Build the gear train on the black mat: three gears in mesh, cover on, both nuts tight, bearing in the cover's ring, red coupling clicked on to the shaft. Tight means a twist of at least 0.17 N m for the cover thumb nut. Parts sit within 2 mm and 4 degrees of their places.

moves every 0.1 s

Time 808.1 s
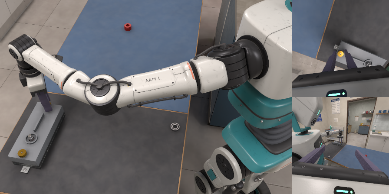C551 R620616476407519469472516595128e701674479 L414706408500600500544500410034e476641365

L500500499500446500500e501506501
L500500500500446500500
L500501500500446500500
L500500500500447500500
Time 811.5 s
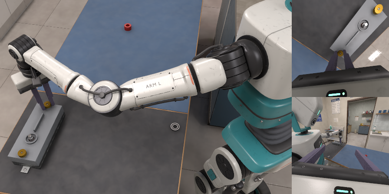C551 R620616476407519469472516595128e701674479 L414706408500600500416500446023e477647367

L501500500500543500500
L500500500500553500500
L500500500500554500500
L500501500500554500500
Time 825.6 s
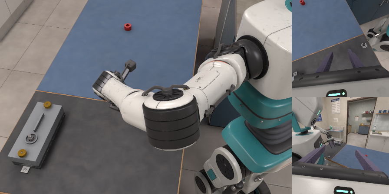C551 R620616476407519469472516595128e701674479 L494697400521586546590501457062e514598316

L555503493509510494500
L554507493509510494500
L552513493508510494500e514514488
L547522494507508494500
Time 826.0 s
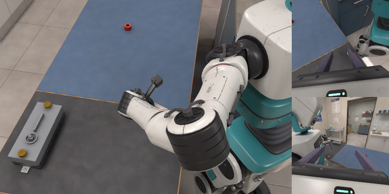C551 R620616476407519469472516595128e701674479 L518700398535577553583501444062e523603309

L539530496505506495500
L524529498502504497500
L510524498500502499500
L503514499
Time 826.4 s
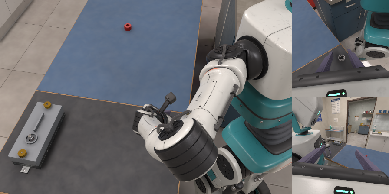C551 R620616476407519469472516595128e701674480 L530712397542572555579500439062e518610309

L500505499
hold
hold
hold
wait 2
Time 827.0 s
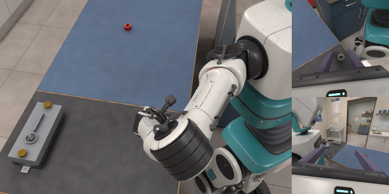C551 R620616476407519469472516595128e701674479 L530714396542572555579500439062e517610310

L499506500500500500486
L498511499
L498512499
L499510499
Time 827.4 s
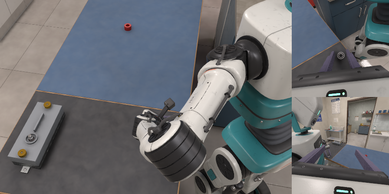C551 R620616476407519469472516595128e701674479 L529718396542572555579500439048e514613311

L500506500
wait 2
L500500500500500500460
L500500500500500500460
L500500500500500500460
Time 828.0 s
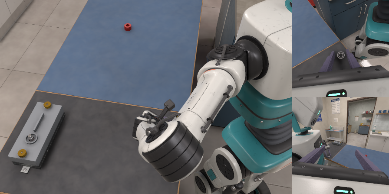C551 R620616476407519469472516595128e701674479 L529719396542572555579500439048e513614311

hold
L500500500500500500460
hold
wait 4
L500493500
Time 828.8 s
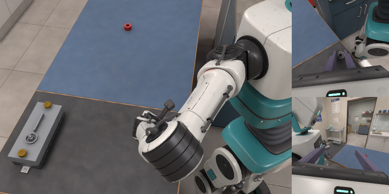C551 R620616476407519469472516595128e701674479 L529719396542572555579500439030e513614311

L499484500
L495474499500499500500
L491467499
L490473499501498500500
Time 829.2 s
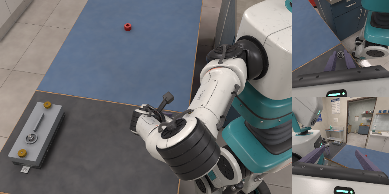C551 R620616476407519469472516595128e701674479 L527708396541573555580500440030e521607309

L491483499
L494492499501499499500
L497498500
hold
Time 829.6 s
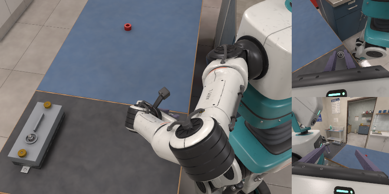C551 R620616476407519469472516595128e701674479 L524704395541572556581500441030e524606308

hold
L492494499500498500500
L482487497500496500500
L468483495500493500500
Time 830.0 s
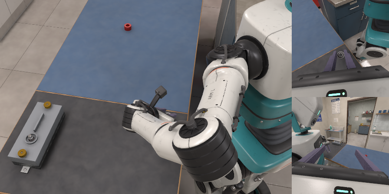C551 R620616476407519469472516595128e701674479 L520701395539572557583500444030e526605307

L455483494500489500500e508503496
L448488494500488500500e501507497
L445494493500488500500
L445498492500488500500
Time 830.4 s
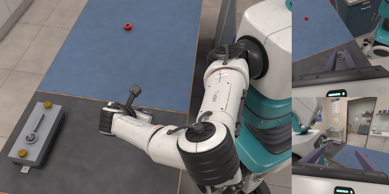C551 R620616476407519469472516595128e701674479 L498696392529572563591499458030e526607306

L445499492500487501500
L445500492500487501500
L445500492500488501500
L445500492500488501500
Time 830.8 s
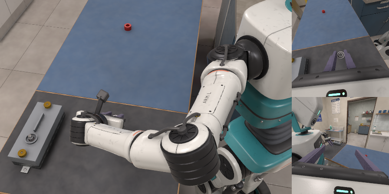C551 R620616476407519469472516595128e701674479 L474695388517572567597500476030e519611308

L445500492500487501500
L445500491500487501500
L445500491500487500500
L444500491500487500500
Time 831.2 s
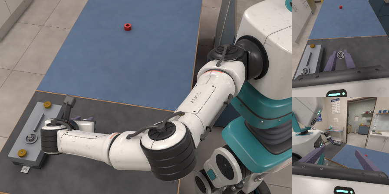C551 R620616476407519469472516595128e701674479 L450695384504572569600499495030e510615312

L444500491499488501500
L445500491499488501500
L445500491499487501500
L445500490500487501500
